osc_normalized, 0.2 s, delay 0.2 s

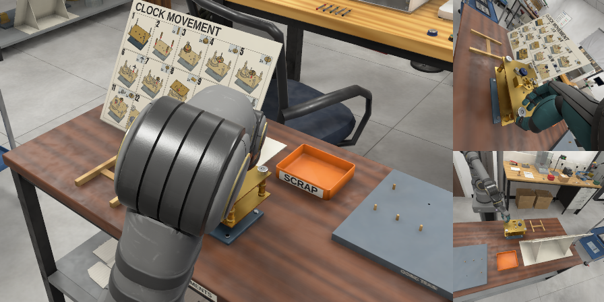R 413 152 124, 1 -1 -100, 78 63 0, 22, tips 13 22 104, 20 57 105, 5 56 105. Base. Camera -143 -296 702, 63 52 -57, 63 -78 -1

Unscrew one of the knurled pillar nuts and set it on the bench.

[0.004, -0.004, 0.000, -0.004, -0.007, -0.445, 0.46, 0.000, 0.000, 0.000, 0.000, 0.000, 0.000, 0.003, 0.008, 0.000, 0.000, 0.000, 0.000]
